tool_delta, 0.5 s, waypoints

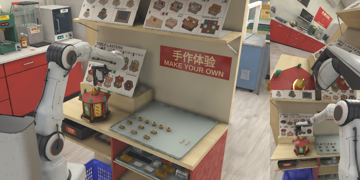R -237 649 1615, -24 94 23, -41 -32 86, 0, tips 30 62 114, 24 70 177, 9 62 106, -14 57 94, -31 55 85. Base. Camera 831, 0 39 92, 100 0 0

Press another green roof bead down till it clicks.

R562502516500500500501t500501500i500497499m500500501r500499500l500500501 B500500500
